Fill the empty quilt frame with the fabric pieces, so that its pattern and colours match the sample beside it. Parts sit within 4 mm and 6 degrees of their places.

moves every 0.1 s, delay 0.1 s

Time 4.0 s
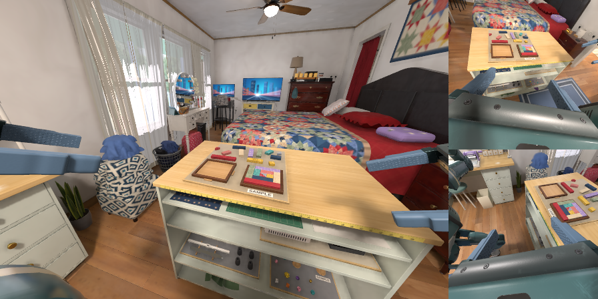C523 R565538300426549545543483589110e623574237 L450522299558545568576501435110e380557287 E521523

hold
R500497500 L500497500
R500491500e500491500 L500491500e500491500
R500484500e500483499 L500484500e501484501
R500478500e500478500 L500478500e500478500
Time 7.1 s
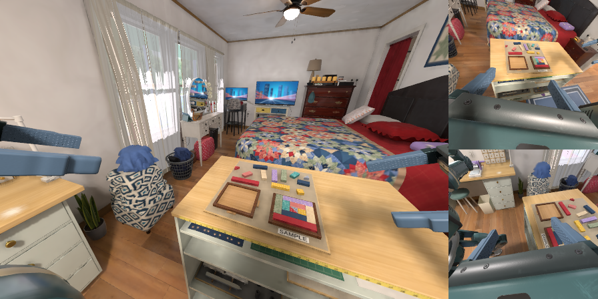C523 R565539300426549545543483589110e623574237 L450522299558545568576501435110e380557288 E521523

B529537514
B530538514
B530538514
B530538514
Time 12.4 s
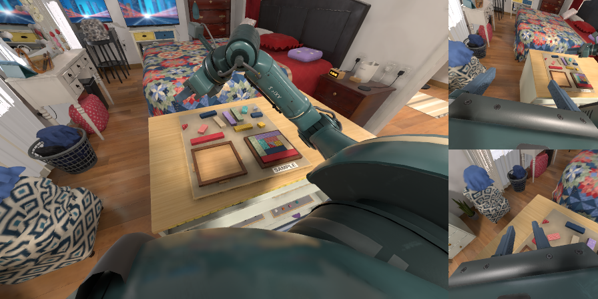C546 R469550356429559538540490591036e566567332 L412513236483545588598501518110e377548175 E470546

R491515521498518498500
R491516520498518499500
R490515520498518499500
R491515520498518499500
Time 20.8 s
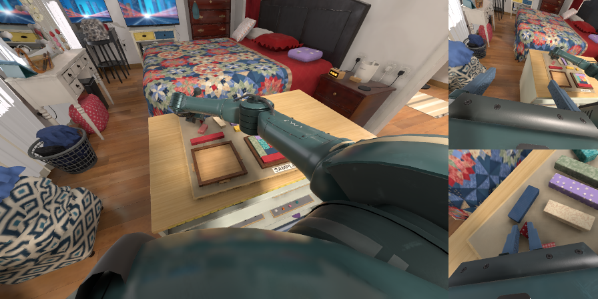C546 R471607410522574563594500466018e520555333 L412513236483545588598501518110e377548174 E470546

R503478490500492500500
R505481480500487500500
R508487473499484500500
R509493469499483500500
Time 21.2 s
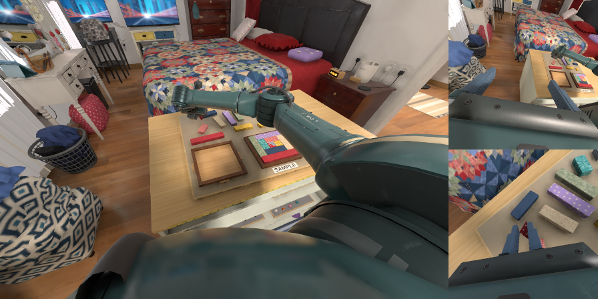C546 R473598404512574567598501482018e532552338 L412513236483545588598501518110e377548174 E470546

R509498469499483500500
R508500470499482500500
R508501471500482500500
R507501471500482500500
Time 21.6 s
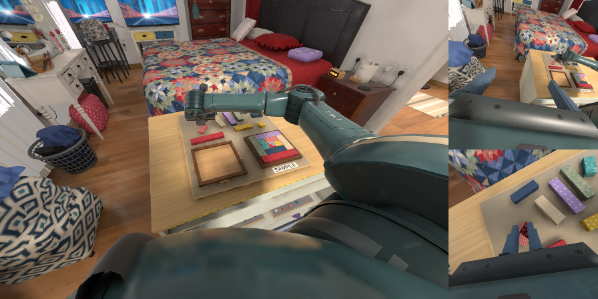C546 R476596390494574567600501509018e551551339 L412513236483545588598501518110e377548174 E470546

R507501472499482499500
R507501473499482499500
R507501473500482500500
R507501473500483501500
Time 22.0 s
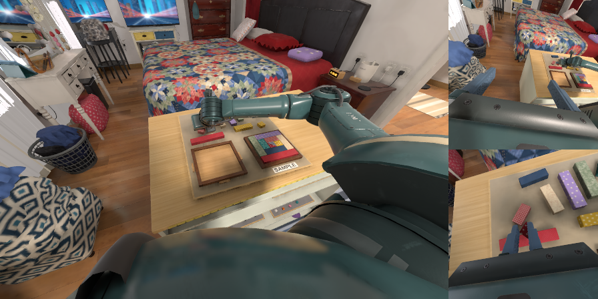C546 R480597378476574563593500536018e566550337 L412513236483545588598501518110e377548174 E470546

R507500473499483500500
R507500472499482500500
R507500472500482500500e527494489
R508500471500482500500e523491489
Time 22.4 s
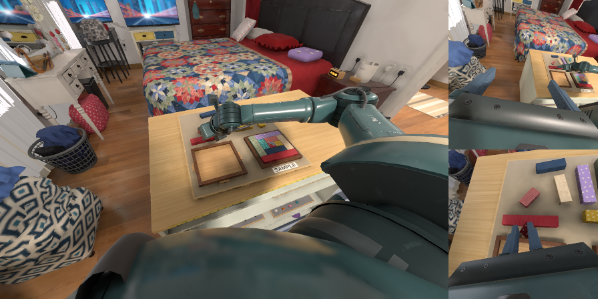C546 R483597365460574554580500560018e578550333 L412513236483545588598501518110e377548174 E470546

R508501470499482500500
R508501469499483500500
R508503468500483500500
R508504469500484500500
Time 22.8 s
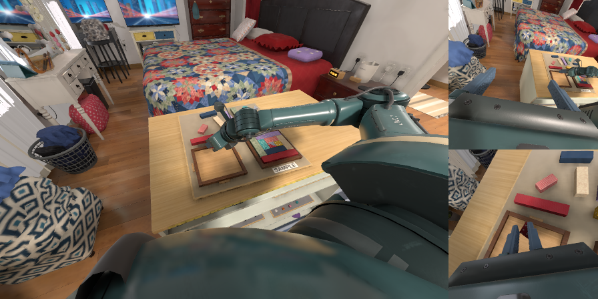C546 R486597352447574541561500579018e589547327 L412513236483545588598501518110e377549175 E470546

R507506475499488500500
R505508482499492500500
R503506489500495500500
R502503495
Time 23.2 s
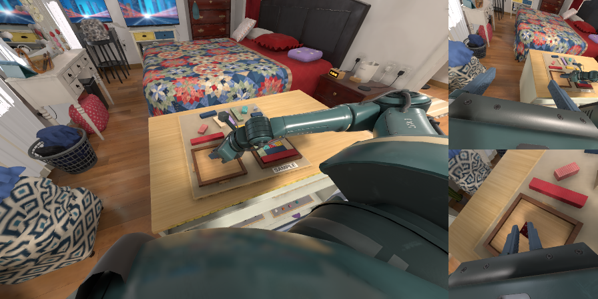C546 R489600342441574532547500588018e595546323 L412513236483545588598501518110e377549175 E470546

R501502498500499500500
R500501499
hold
hold
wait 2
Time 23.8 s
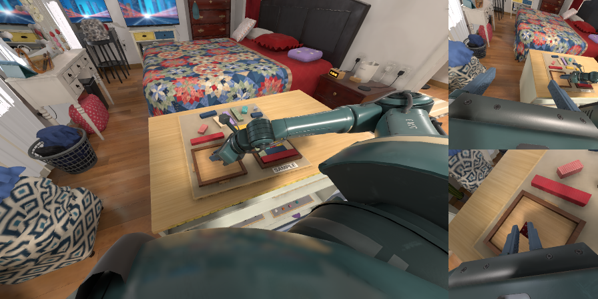C546 R490601341440574531546500589018e596546322 L412513236483545588598501518110e377549175 E470546

hold
R501501501
R501502501
R501506500
R501510500
R500510500
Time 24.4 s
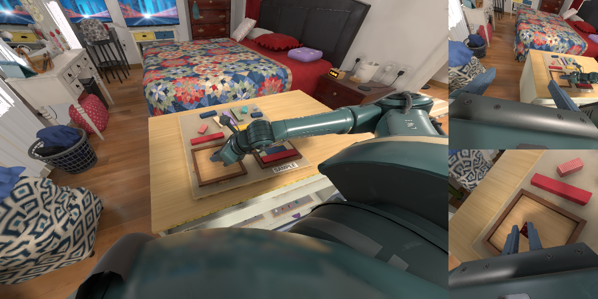C546 R490603341440574531546500589018e596547322 L412513236483545588598501518110e377549175 E470546

R500508500
R500505500
R500503500500500500511
hold
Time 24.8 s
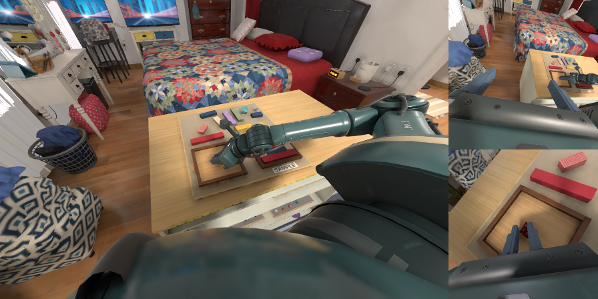C546 R490606341440574531546500589019e596548322 L412513236483545588598501518110e377549175 E470546

hold
hold
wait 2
R501490502500502500500
R504481507500504500507
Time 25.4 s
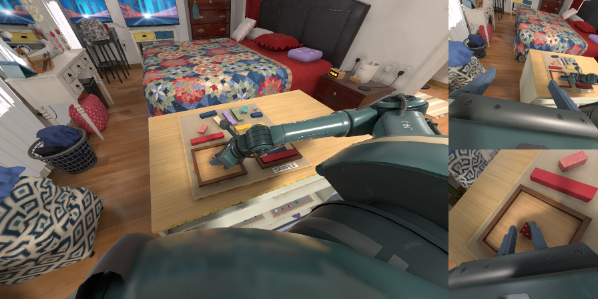C546 R490606341441574531546500589029e596548322 L412513236483545588598501518110e377549175 E470546

R511481521500507500500
R519487535500511500500
R524493544500515500500
R526498548500517500500
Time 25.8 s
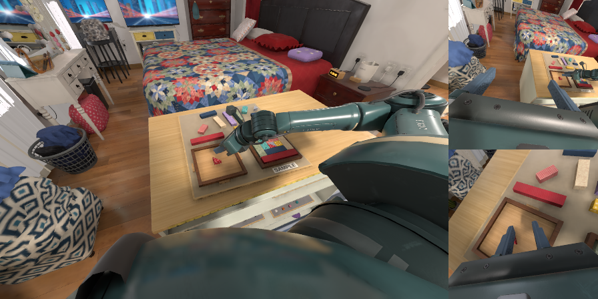C546 R496598352445574539558500581036e599545320 L412513236483545588598501518110e377549175 E470546

R526500548500518500500e502494499
R526500546500519500500
R525499544501519500500
R525501543501518499500
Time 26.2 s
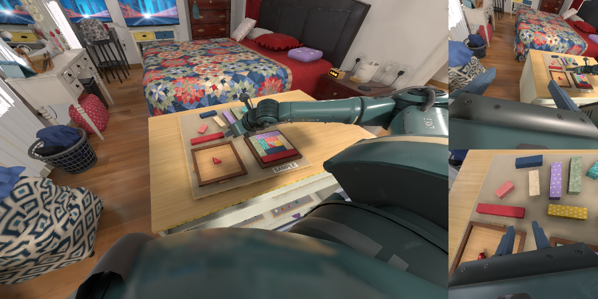C546 R508598373458574552578501562036e600543319 L412513236483545588598501518110e377548175 E470546

R524501542500518499500
R524500542500519500500
R524500541500519500500
R524500542500518500500
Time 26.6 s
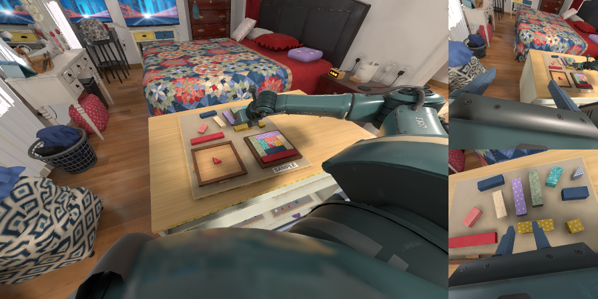C546 R519598392474574562593501537036e597544321 L412513236483545588598501518110e377548175 E470546

R524500543501518500500
R525500543501518499500
R526499545500518499500e481500513
R526500546500518500500e476500515
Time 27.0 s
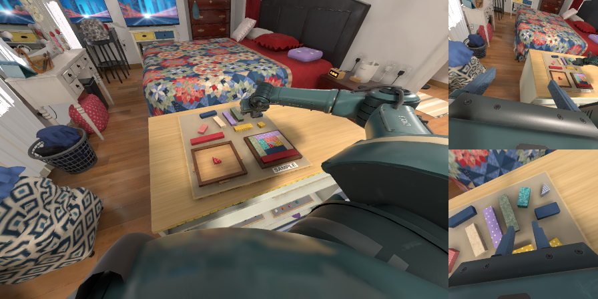C546 R530598411493574567599500510036e591546326 L412513236483545588598501518110e377548175 E470546

R526501545501517500500e474502515
R524503542501515500500
R519504534501511500500
R513506523500507499500
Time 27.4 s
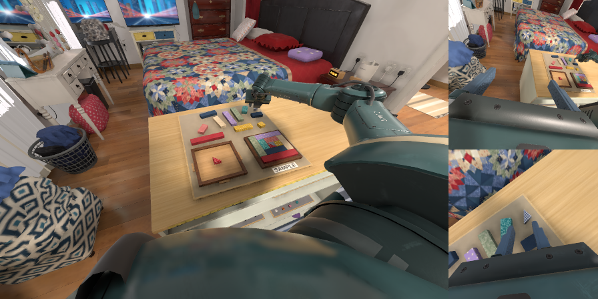C546 R541599430509574566599501486036e580547332 L412513236483545588598501518110e377549175 E470546

R507505513
R502502506501501500500
R501501503
hold
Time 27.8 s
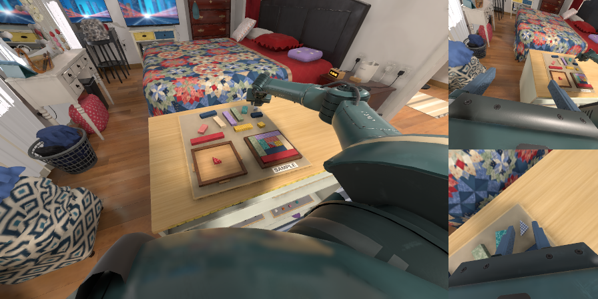C546 R544601435512574566598501481036e574548335 L412513236483545588598501518110e377548175 E470546

hold
hold
hold
R501503503500503500500
R502506506500506500500
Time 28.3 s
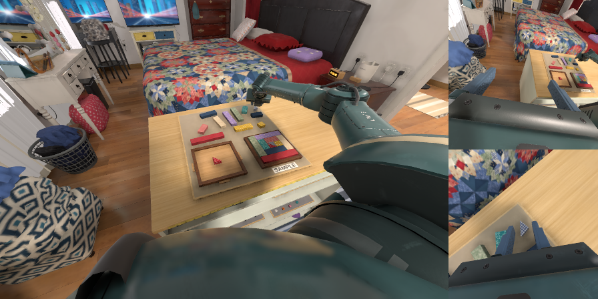C546 R544601436513574566598501480036e573548335 L412513236483545588598501518110e377548175 E470546

R501508507500506500500
R501509506500505500500
R500509503500503500500
R500508501
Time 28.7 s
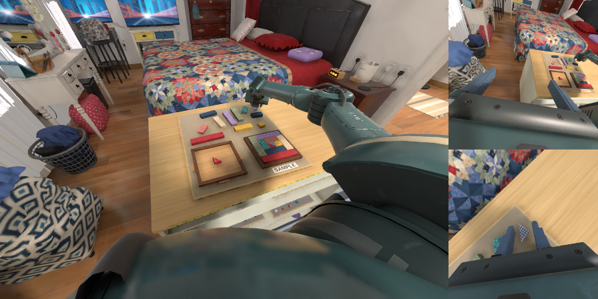C546 R544605439518574565596501472036e567550336 L412513236483545588598501518110e377548175 E470546

hold
hold
R500500500500500500479
hold
